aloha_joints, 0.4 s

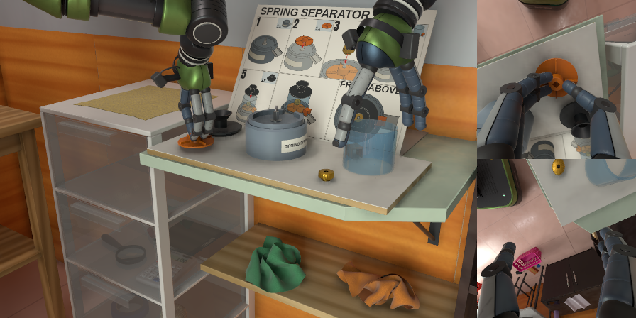R joints 5 45 31 -3 -116 -5, 626 -270 138, 0 0 -100, 100 0 0, 126, tips 0 -75 146, 12 74 147, -12 74 147. L joints -19 19 60 -38 -91 -70, 543 130 46, 0 0 -100, 5 100 0, 15, tips 0 18 145, 12 -14 146, -12 -14 146. Torso joints 829. Camera 88 -741 354, 50 79 -35, 84 -54 -2
[-0.339, 0.325, 1.041, -0.663, -1.589, -1.216, 0.12, 0.000, 0.018, 0.145, 0.012, -0.014, 0.146, -0.012, -0.014, 0.146, 0.079, 0.788, 0.539, -0.056, -2.021, -0.085, 1.00, 0.000, -0.075, 0.146, 0.012, 0.074, 0.147, -0.012, 0.074, 0.147, 0.829]

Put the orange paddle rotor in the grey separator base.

[-0.390, 0.430, 1.109, -0.690, -1.645, -1.426, 0.00, 0.000, 0.009, 0.142, 0.012, -0.007, 0.144, -0.012, -0.007, 0.144, 0.079, 0.790, 0.532, -0.056, -2.018, -0.085, 1.00, 0.000, -0.075, 0.146, 0.012, 0.074, 0.147, -0.012, 0.074, 0.147, 0.829]
